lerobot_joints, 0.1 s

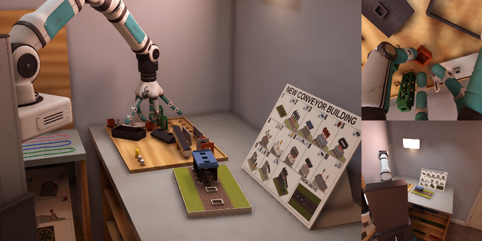R joints 1 52 83 0 45 -64, 680 -13 56, 0 0 -100, 46 89 0, 33, tips 0 -25 147, 113 -36 129, 15 20 146, -15 19 146, -112 -36 130. Torso joints 763. Base. Camera -912 -1141 661, 81 50 -30, 52 -85 -2
{"j1.pos": 1.2, "j2.pos": 52.1, "j3.pos": 82.7, "j4.pos": -0.1, "j5.pos": 45.0, "j6.pos": -63.5, "grip.pos": 21, "thumb_x.pos": 0.0, "thumb_y.pos": -24.7, "thumb_z.pos": 146.5, "index_x.pos": 112.8, "index_y.pos": -36.4, "index_z.pos": 128.8, "middle_x.pos": 14.8, "middle_y.pos": 20.2, "middle_z.pos": 146.4, "ring_x.pos": -14.6, "ring_y.pos": 19.5, "ring_z.pos": 146.4, "little_x.pos": -111.7, "little_y.pos": -36.1, "little_z.pos": 130.3, "t1.pos": 762.6, "forward.pos": 0.0, "left.pos": 0.0, "turn_left.pos": 0.0}

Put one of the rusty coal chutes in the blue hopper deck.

{"j1.pos": 1.3, "j2.pos": 53.2, "j3.pos": 82.2, "j4.pos": -0.2, "j5.pos": 44.4, "j6.pos": -63.0, "grip.pos": 21, "thumb_x.pos": 0.0, "thumb_y.pos": -25.1, "thumb_z.pos": 146.9, "index_x.pos": 112.9, "index_y.pos": -36.4, "index_z.pos": 128.7, "middle_x.pos": 15.0, "middle_y.pos": 20.4, "middle_z.pos": 146.5, "ring_x.pos": -14.9, "ring_y.pos": 19.7, "ring_z.pos": 146.5, "little_x.pos": -113.1, "little_y.pos": -36.3, "little_z.pos": 128.8, "t1.pos": 762.6, "forward.pos": 0.1, "left.pos": 0.0, "turn_left.pos": 0.0}
